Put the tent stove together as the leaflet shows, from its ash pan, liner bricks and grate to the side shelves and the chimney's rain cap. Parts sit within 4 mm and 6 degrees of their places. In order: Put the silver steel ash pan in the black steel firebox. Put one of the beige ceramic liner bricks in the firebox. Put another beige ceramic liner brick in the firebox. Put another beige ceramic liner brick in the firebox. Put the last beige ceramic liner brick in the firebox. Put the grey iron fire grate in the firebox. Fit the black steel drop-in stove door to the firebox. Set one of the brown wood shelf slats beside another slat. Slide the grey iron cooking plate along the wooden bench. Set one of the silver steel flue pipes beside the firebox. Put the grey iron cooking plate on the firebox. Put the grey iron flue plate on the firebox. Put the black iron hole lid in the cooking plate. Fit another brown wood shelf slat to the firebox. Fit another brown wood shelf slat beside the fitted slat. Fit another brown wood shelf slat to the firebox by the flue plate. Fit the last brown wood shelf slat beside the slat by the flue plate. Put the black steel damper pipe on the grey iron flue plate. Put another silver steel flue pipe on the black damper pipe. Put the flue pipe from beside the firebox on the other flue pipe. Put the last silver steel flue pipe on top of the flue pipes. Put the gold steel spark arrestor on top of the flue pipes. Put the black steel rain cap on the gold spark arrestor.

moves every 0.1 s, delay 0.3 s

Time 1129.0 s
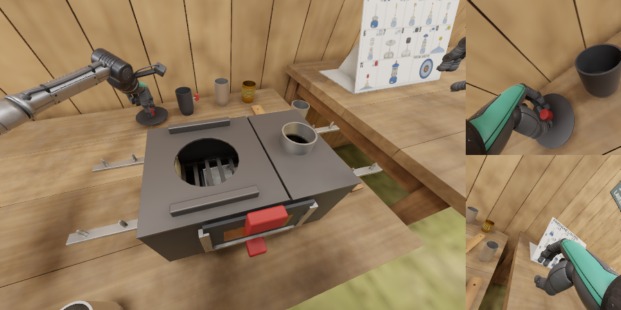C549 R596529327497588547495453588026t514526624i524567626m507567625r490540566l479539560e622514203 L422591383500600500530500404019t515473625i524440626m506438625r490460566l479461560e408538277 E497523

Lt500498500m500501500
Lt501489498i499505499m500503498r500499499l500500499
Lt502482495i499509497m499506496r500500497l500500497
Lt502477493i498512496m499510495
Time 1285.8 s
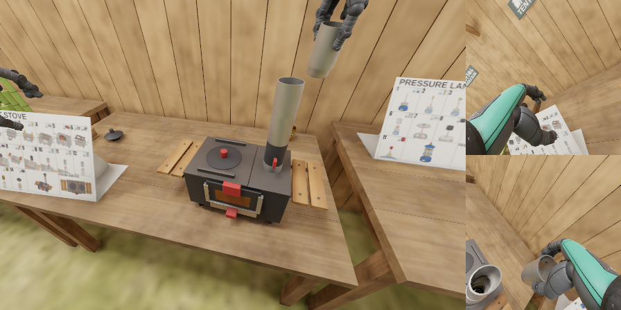C541 R544507354497599516484484597046t515514624i524575625m506577625r490543556l478542551e601506270 L386541335498588547504547412066t515494624i524413625m506413625r490460566l478461560e368533212 E497526

R478508482501496501500
R488508490
hold
R500500499500499500500
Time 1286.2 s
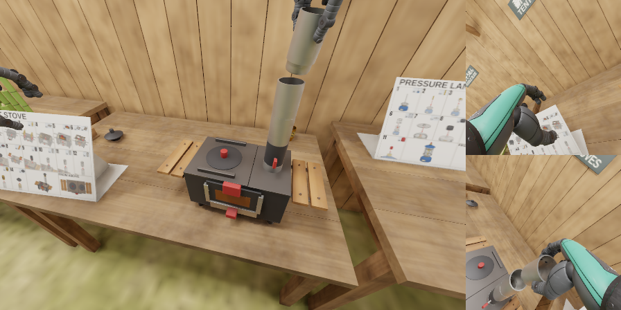C541 R529504343495598518477481595046t516515624i524575625m506577625r490543556l478542551e599503270 L386541335498588547504547412066t515494624i524413625m506413625r490460566l478461560e368533212 E497526

hold
hold
R500499500500499500500
R500501500500494499500e502500498
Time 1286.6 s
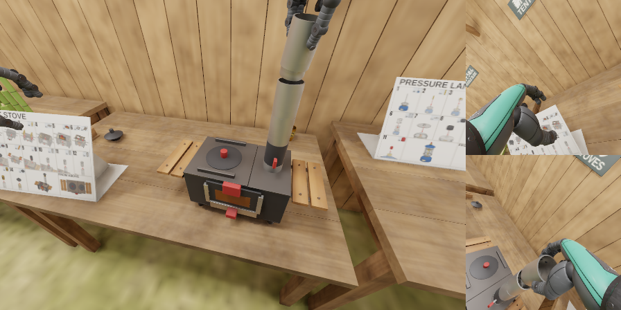C541 R527506341494598518475481595046t516515624i524575625m506577625r490543556l478542551e600504269 L386541335498588547504547412066t515494624i524413625m506413625r490460566l478461560e368533211 E497526

R500503499500490498500
R500504498500492498500
R500504498
R500502497
R501501495
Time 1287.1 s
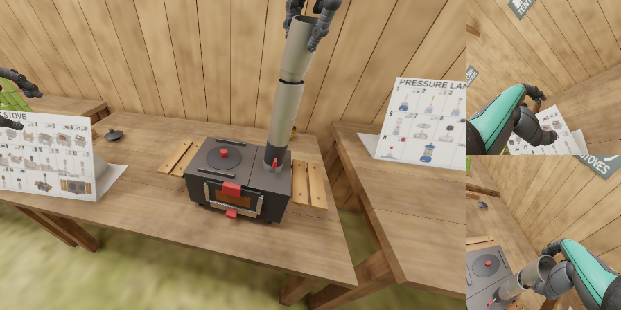C541 R527507341494598518468481593046t516515624i524575625m506577625r490543556l478542551e601505269 L386541335498588547504547412066t515494624i524413625m506413625r490460566l478461560e368533211 E497526

R501500496499500500500
R500500500495500499500
R499500505492500498500
R498501507491500497500
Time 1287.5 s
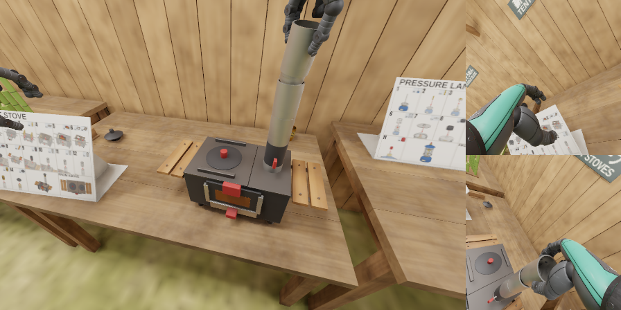C541 R527508340494598518465481592046t516515624i524575625m506577625r490543556l478542551e602506268 L386541335498588547504547412066t515494624i524413625m506413625r490460566l478461560e368533211 E497526

R498501507492500497500t503540487m500481494
R498500506492500498500
R498501505493500498500
R499503503
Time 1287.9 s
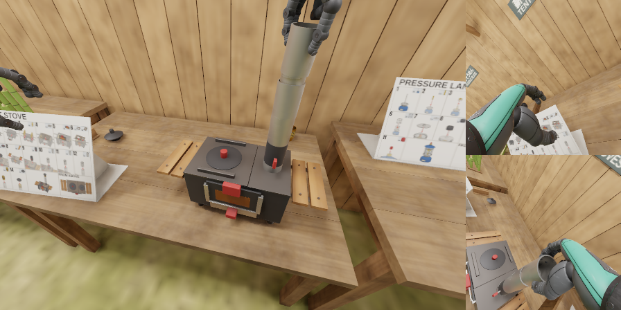C541 R527509341497600509465491593046t516515624i524575625m506577625r490543556l478542551e598504271 L386541335498588547504547412066t515494624i524413625m506413625r490460566l478461560e368533211 E497526

R500504501
R501505500
R500505500
R499506500
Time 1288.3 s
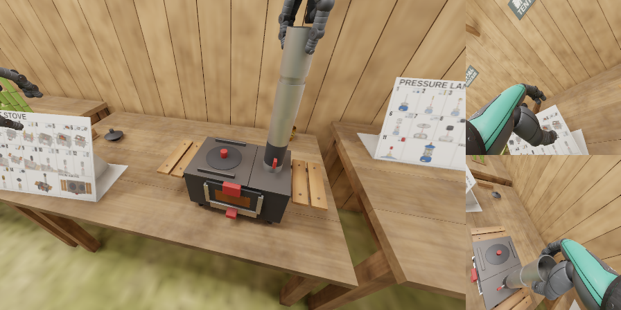C541 R526510343499600499464500593046t516515624i524575625m506577625r490543556l478542551e593503274 L386541335498588547504547412066t515494624i524413625m506413625r490460566l478461560e368533211 E497526

R499504500
R500502500
hold
hold
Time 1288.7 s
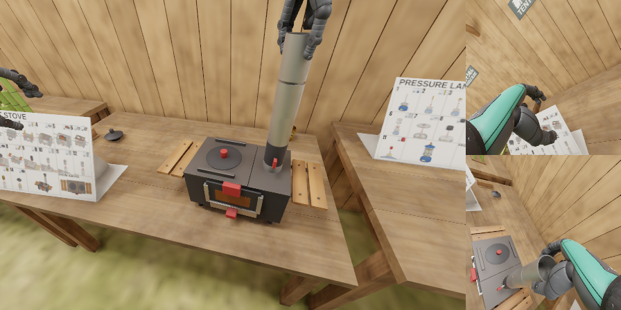C540 R526512343499600500465500594046t516515624i524575625m506577625r490543556l478542551e594504274 L386541335498588547504547412066t515494624i524413625m506413625r490460566l478461560e368533211 E497526

Rt502533492i497482496m500484496
Rt500513498i499493499m500494499
Rt500499500i500501500m500501500
Rt500499500
Rt500499500i500502500m500502500
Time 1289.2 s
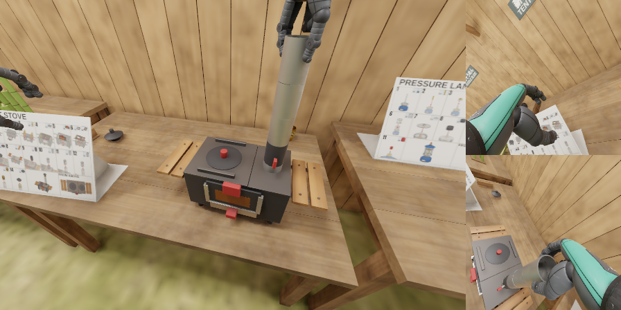C541 R526513343499600500465500594046t516514624i524575625m506577625r490543556l478542551e594504274 L386541335498588547504547412066t515494624i524413625m506413625r490460566l478461560e368533211 E497526

Rt500499500i500502500m500502500
Rt500496500i500505500m500505500r500499501l500500501
R500500500t500492500i500509500m500510500r500498504l501498503
Rt500494500i500509500m500508500r500499503l500499503
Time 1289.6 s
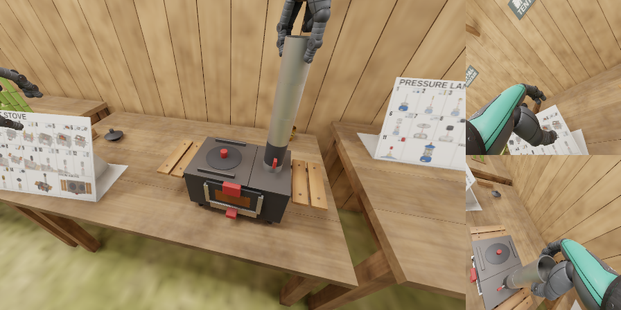C541 R526513343499600500465500594052t515511624i524577626m506579625r490543556l478542551e594504274 L386541335498588547504547412066t515494624i524413625m506413625r490460566l478461560e368533211 E497526

Rt500498500i500505500m500503500r500498506l500498505
Rr500500504
Rr500500504l500500503
Rt500501500r500500502l501500502
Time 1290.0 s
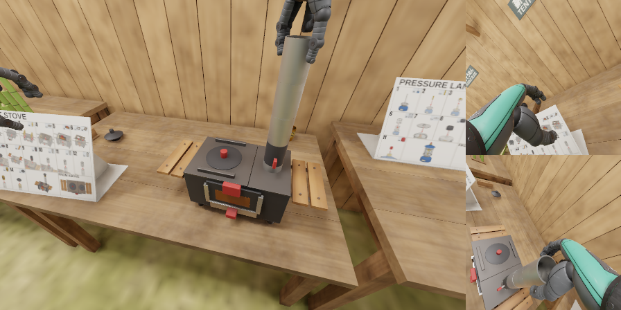C540 R526513343499600500465500594066t515505624i524586626m506587625r490542559l478541554e594504274 L386541335498588547504547412066t515494624i524413625m506413625r490460566l478461560e368533211 E497526

Rr500500502
Rr500500502
Rt500498500i500502500m500502500r500500502l500500501
R500496499r500499501
R500492499
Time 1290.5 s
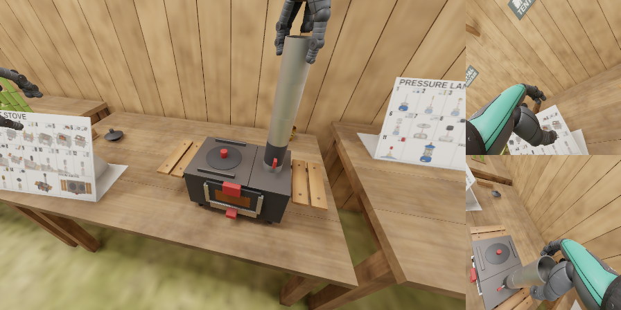C541 R526513343499600500465500594066t515506624i524587626m506587625r490541565l479540558e594504274 L386541335498588547504547412066t515494624i524413625m506413625r490460566l478461560e368533211 E497526

R500485500
R500480500e493490499
R500474500e490487499
R502471500e489486499
R511475504499503502500
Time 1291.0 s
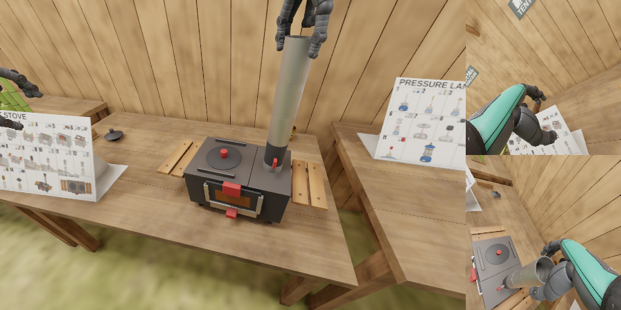C541 R526510343499600500465500594070t515504624i524589626m506589625r490540566l478540559e593503275 L386541335498588547504547412066t515494624i524413625m506413625r490460566l478461560e368533211 E497526

R523482509499507504500
R538497515498512506500 L501500500
R548509518498515507500
R554520520498516509500e526517489
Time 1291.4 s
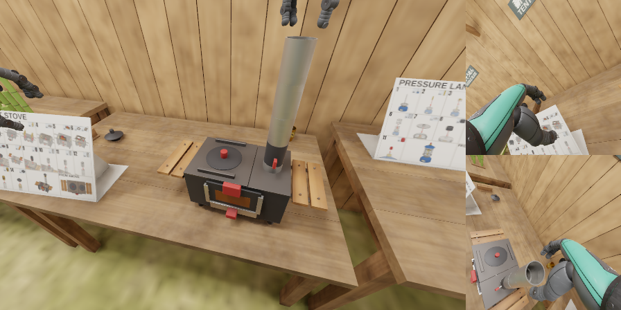C540 R528499344498600499466500594070t515504624i524589626m506589625r490540566l478540559e590498275 L386541335498588547504547412066t515494624i524413625m506413625r490460566l478461560e368533212 E497526

R554526520499516509500
R551533518500515509500
R546541517500515508500
R537547514500513507500
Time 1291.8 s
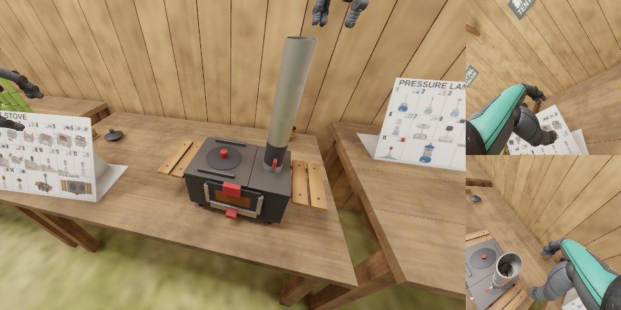C540 R545502350488599498484500599070t515504624i524589626m506589625r490540566l478540559e596502272 L386541335498588547504547412066t515494624i524413625m506413625r490460566l478461560e368533211 E497526

R528552510501511506500
R518552505501509505500e519522484
R510548502501507504500e515518486
R504540501500505503500e511515488
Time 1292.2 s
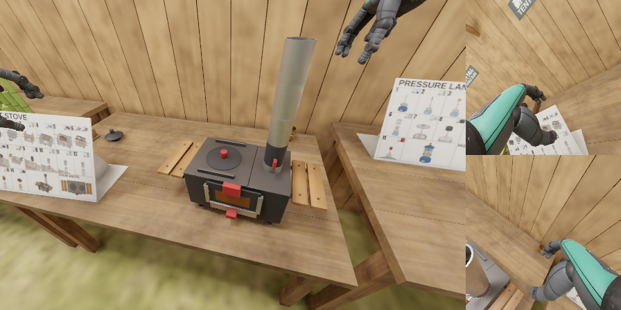C540 R564518358476597501505500600070t515504624i524589626m506589625r490540566l478540559e607513267 L386541335498588547504547412066t515494624i524413625m506413625r490460566l478461560e368533212 E497526

R502533500500504502500e508512491
R501521499500503501500
hold
hold
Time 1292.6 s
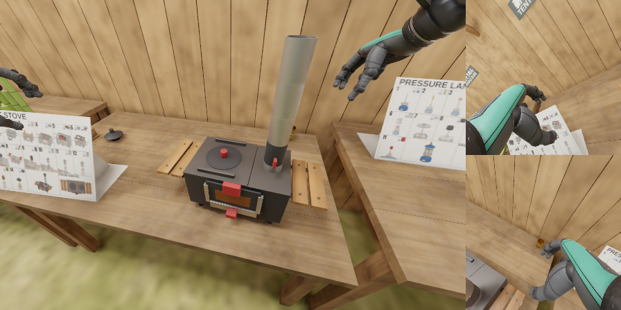C541 R569537359470595505515500599070t515504624i524589626m506589625r490540566l478540559e613521261 L386541335498588547504547412066t515494624i524413625m506413625r490460566l478461560e368533211 E497526

hold
B500500501
B503502510
B509507526
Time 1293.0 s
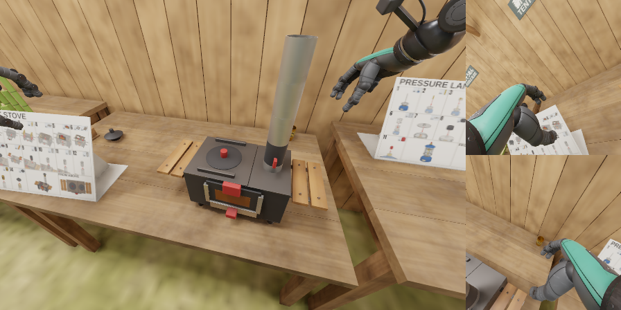C541 R569542359469595506518500598070t515504624i524589626m506589625r490540566l478540559e615523259 L386541335498588547504547412066t515494624i524413625m506413625r490460566l478461560e368533211 E497526

R498500501 B515511541
R496501503500500500500 B516512545
B512510536
B507505519
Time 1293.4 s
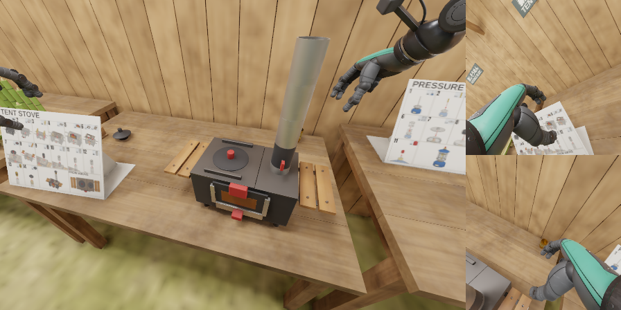C540 R569542359469595506518500598070t515504624i524589626m506589625r490540566l478540559e615523257 L386540335498588547504547412066t515494624i524413625m506413625r490460566l478461560e368533213 E497526

B506500509
R504498497 B512497509
B521496516
B529495521
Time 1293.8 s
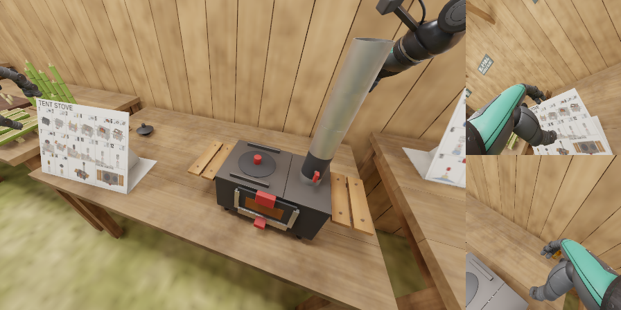C541 R569542359470595506518500598070t515504624i524589626m506589625r490540566l478540559e616523259 L386541335499588547504547412066t515494624i524413625m506413625r490460566l478461560e369533211 E497526

B534494524
B535494525
B533494525
B529494522
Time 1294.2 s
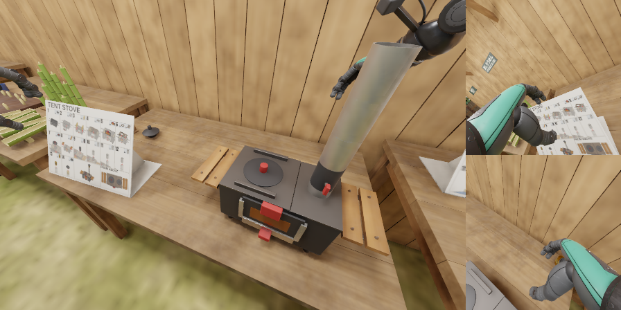C541 R569542359469595506518500598070t515504624i524589626m506589625r490540566l478540559e615523256 L386541335498588547504547412066t515494624i524413625m506413625r490460566l478461560e368533211 E497526

B523495518
B515497511
hold
hold
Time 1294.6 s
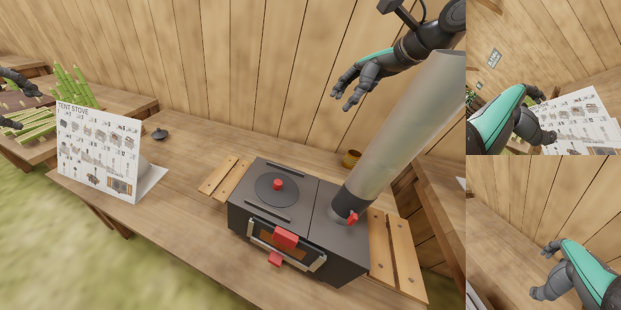C541 R569542359469595506518500598070t515504624i524589626m506589625r490540566l478540559e615523257 L386541335498588547504547412066t515494624i524413625m506413625r490460566l478461560e368533211 E497526

hold
hold
hold
hold
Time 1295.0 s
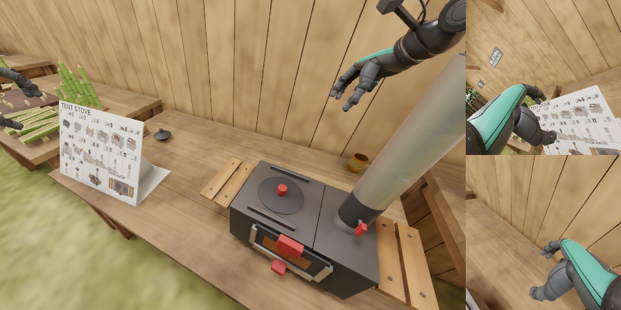C541 R569542359469595506518500598070t515504624i524589626m506589625r490540566l478540559e615523259 L386541335498588547504547412066t515494624i524413625m506413625r490460566l478461560e368533212 E497526

hold
hold
R509508503500503502500
R519517507501507504500
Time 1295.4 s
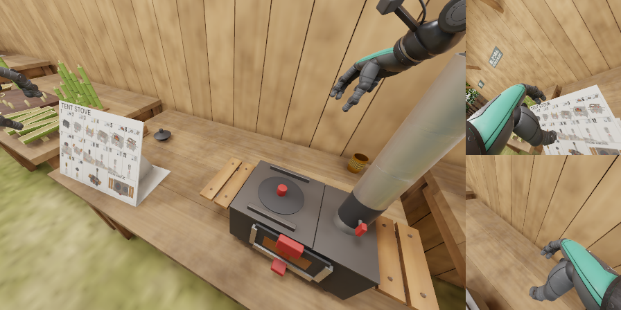C541 R569542359469595506518500598070t515504624i524589626m506589625r490540566l478540559e615523259 L386541335498588547504547412066t515494624i524413625m506413625r490460566l478461560e368533211 E497526

R529526510501510506500
R533529512502512507500
R539534513503514507500
R542537515504515507500
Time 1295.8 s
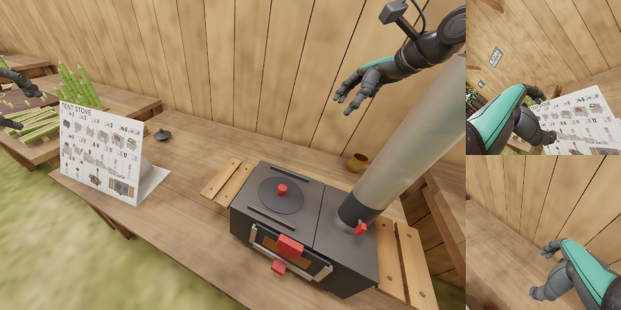C541 R574546361466594508524500597070t515504624i524589626m506589625r490540566l478540559e616524258 L386541335498588547504547412066t515494624i524413625m506413625r490460566l478461560e368533211 E497526

R544539515504516508500
R544540516504516508500
R544540515505516508500
R544540515506517508500e500507501
